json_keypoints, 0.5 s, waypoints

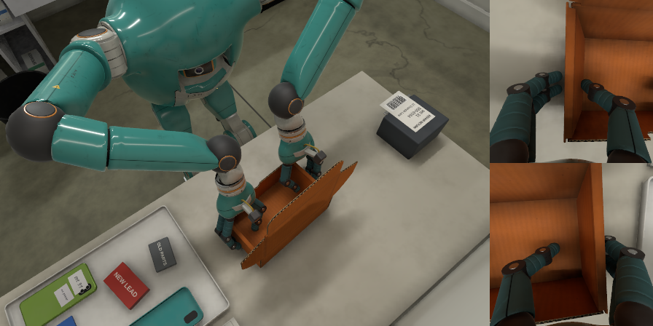R 574 -152 21, 36 -6 -93, 9 -99 10, 41, tips 0 -26 144, 12 32 147, -12 33 146. L 547 31 34, 36 1 -93, 11 -99 4, 27, tips 0 22 145, 12 -21 147, -12 -22 147. Base. Camera 820 -270 794, -45 24 -86, 55 84 -5
{"right": {"points": [530.8, -144.7, 133.2, 571.2, -121.7, 18.4, 576.6, -182.5, 24.5], "thumb": [0.0, -25.8, 143.8], "index": [11.5, 32.5, 146.9], "middle": [-11.5, 32.6, 146.5]}, "left": {"points": [504.0, 30.5, 145.7, 549.9, 8.0, 34.7, 544.8, 54.6, 33.0], "thumb": [0.0, 22.4, 145.4], "index": [11.5, -21.5, 146.8], "middle": [-11.5, -21.7, 147.0]}, "base": [0.0, 0.0, 0.000]}

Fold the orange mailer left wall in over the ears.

{"right": {"points": [531.5, -144.1, 126.1, 570.9, -121.6, 10.6, 576.5, -184.5, 17.7], "thumb": [0.0, -30.7, 145.1], "index": [11.5, 30.9, 146.4], "middle": [-11.5, 30.1, 146.7]}, "left": {"points": [505.7, 35.0, 136.8, 569.9, 11.6, 34.6, 564.0, 64.9, 32.7], "thumb": [0.0, 25.9, 145.4], "index": [11.5, -24.3, 146.7], "middle": [-11.5, -24.5, 147.0]}}
